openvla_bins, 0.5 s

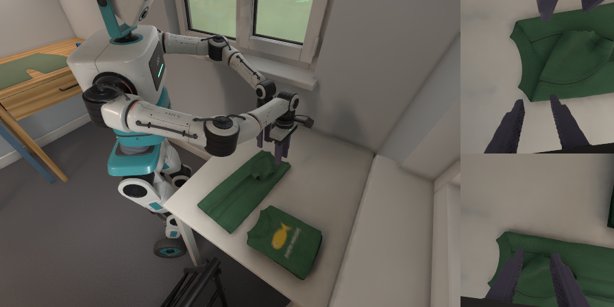R 210 19 871, 9 75 66, -64 55 -54, 42. L 154 -54 982, 7 73 68, -68 53 -50, 42. Base. Camera 1507, -1 -70 -72

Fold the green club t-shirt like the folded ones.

153 134 168 113 147 121 84 128 142 140 118 134 121 84 128 128 128
